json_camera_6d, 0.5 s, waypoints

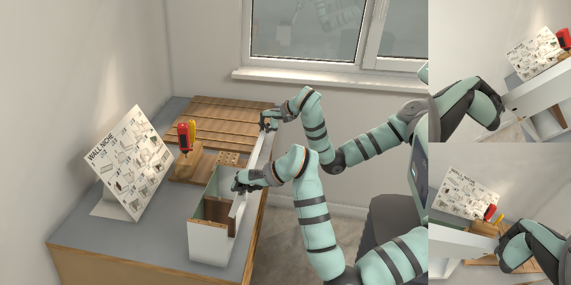R 167 -31 1217, -26 83 50, -67 -53 52, 0, tips 18 37 67, 14 43 105, 5 37 63. L 75 135 949, -18 68 72, 97 23 3, 0, tips 18 -37 67, 14 -42 105, 5 -37 63. Base. Camera 912, -2 -85 -52
{"right": {"position": [0.167, -0.031, 1.217], "rotation": [-0.695, 0.206, -0.689, -0.672, -0.526, 0.521], "gripper": 0.000, "thumb": [0.018, 0.037, 0.067], "index": [0.014, 0.043, 0.105], "middle": [0.005, 0.037, 0.063]}, "left": {"position": [0.075, 0.135, 0.949], "rotation": [0.144, -0.701, 0.698, 0.973, 0.227, 0.027], "gripper": 0.000, "thumb": [0.018, -0.037, 0.067], "index": [0.014, -0.042, 0.105], "middle": [0.005, -0.037, 0.063]}, "base": [0.000, 0.000, 0.000]}

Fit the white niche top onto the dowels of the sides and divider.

{"right": {"position": [0.165, -0.031, 1.217], "rotation": [-0.680, 0.209, -0.702, -0.686, -0.518, 0.511], "gripper": 0.000, "thumb": [0.018, 0.037, 0.067], "index": [0.012, 0.038, 0.103], "middle": [0.005, 0.037, 0.063]}, "left": {"position": [0.076, 0.133, 0.953], "rotation": [0.150, -0.701, 0.697, 0.973, 0.231, 0.023], "gripper": 0.000, "thumb": [0.018, -0.037, 0.067], "index": [0.014, -0.043, 0.104], "middle": [0.005, -0.036, 0.064]}, "base": [-0.008, 0.025, 0.000]}
